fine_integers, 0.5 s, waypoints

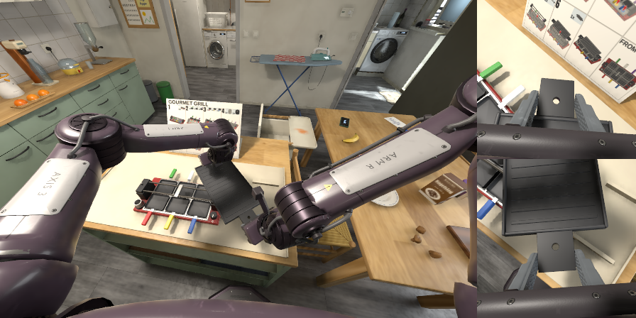R 349 -30 147, 40 28 -88, 57 -82 0, 52. L 630 162 151, 57 39 -72, 57 -82 0, 52. Base. Head 3 46. Camera 138 5 666, 69 4 -72, 5 -100 0
34884,-2984,14677,-27736,-8660,-7159,5175,62975,16214,15124,-26055,-8092,-10397,5189,0,0,0,516,8039

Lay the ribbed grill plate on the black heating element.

41322,3161,14952,-23739,-14852,-6297,4185,55981,33698,15082,-22015,-13854,-8774,4190,1,-5,-1,533,8040
